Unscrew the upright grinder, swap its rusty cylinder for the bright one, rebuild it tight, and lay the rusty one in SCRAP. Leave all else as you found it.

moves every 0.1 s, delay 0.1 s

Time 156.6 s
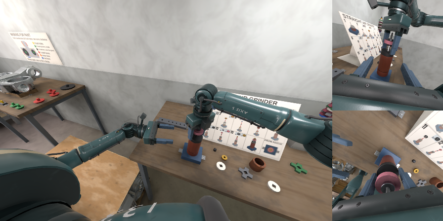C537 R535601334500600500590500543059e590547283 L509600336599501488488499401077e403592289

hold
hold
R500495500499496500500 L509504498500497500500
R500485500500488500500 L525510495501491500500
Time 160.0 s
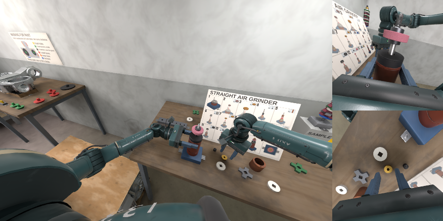C537 R577628327500600500439500579040e612557263 L539608332594500466466500406059e430597302

R500525500
R500517500500500500460 L500497500
R500508500 L499488500
L498479500
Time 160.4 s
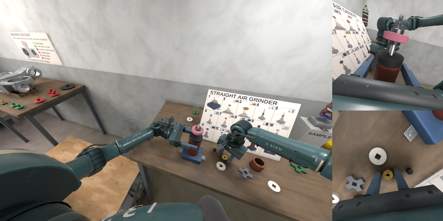C537 R577637327500600499439501579032e610562264 L538607332593500464464500407075e431597302

R500500500 L497475501
L497475501
L499485501
L500495500
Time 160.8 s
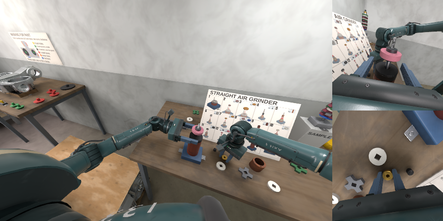C537 R577637327500600500439500579027e610562264 L537597332593500464464500407075e428594304

hold
hold
R500489500500492500500
R498477501500484501500 L500501501500500500460
R491466502501481501500 L499500500500500500460
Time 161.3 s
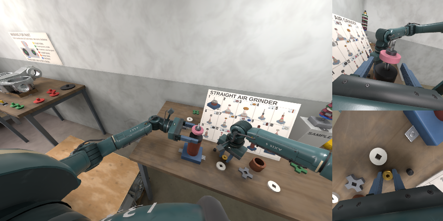C537 R577636327500600499436501577027e611561263 L537596332593500464464500407075e427594305

R484459503500481500500 L500500500500500500460
R479455504500480500500 L500500500500500500460
R476455504500480500500 L500500500500500500460
R476456504500481500500 L500500500500500500460
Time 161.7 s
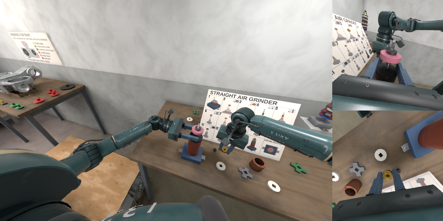C537 R571619328499600500416500555027e611553266 L537596332593500464464500407044e428594305

R475456504500481500500 L500500500500500500465
R475457504500481500500
R475457504500481500500
R476457504500481500500
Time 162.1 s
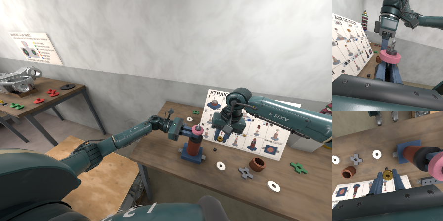C537 R560600330499600500404499528027e607545271 L537596332593500464464500407012e428594305

R476457504500481500500
R473460505500481500500
R469465506500481500500
R466477506500481500500
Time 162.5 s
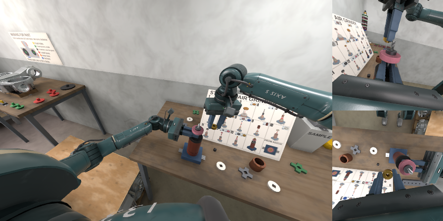C537 R549581332499600500400499500027e599536277 L537596332593500464464500407011e428594305

R467490505500479500500
R480498503500469500500
R492500502500461500500
R499507501500473500500
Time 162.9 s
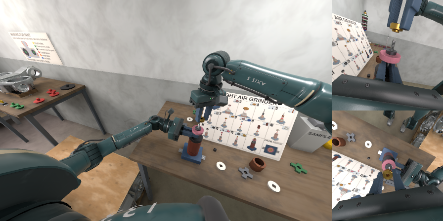C537 R536575334500600500407500464027e589532283 L538596332593500464464500407011e428594305

R498512500
R499509500
R500503500
hold
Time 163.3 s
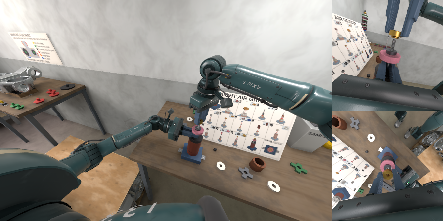C537 R535578334500600500418500442027e589534283 L537596332593500464464500407011e428594305

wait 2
R501500499
R501501499
R501504499
R501506500
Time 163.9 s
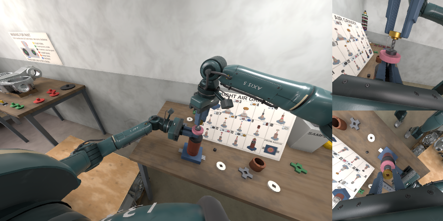C537 R536579334500600500418500443027e589534283 L537596332593500464464500407011e428594305

R500509500
R500511500
R500510500
R500507500
